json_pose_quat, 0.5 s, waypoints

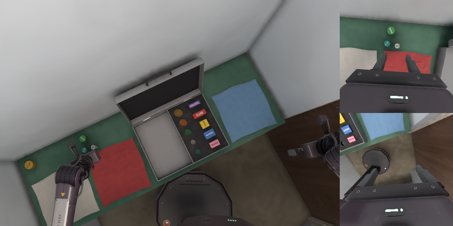R 388 -327 1134, 0 0 -100, 26 -97 0, 110. L 356 528 938, 29 14 -95, 45 -89 0, 54. Base. Camera 335 175 2110, 18 0 -98, 2 -100 0
{"right": {"position": [0.388, -0.327, 1.134], "rotation": [0.001, -0.991, -0.130, 0.001], "gripper": 0.110}, "left": {"position": [0.356, 0.528, 0.938], "rotation": [0.037, -0.961, -0.226, -0.157], "gripper": 0.054}, "base": [0.000, 0.000, 0.000]}

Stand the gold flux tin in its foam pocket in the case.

{"left": {"position": [0.317, 0.724, 0.921], "rotation": [0.077, -0.880, -0.443, -0.153]}}
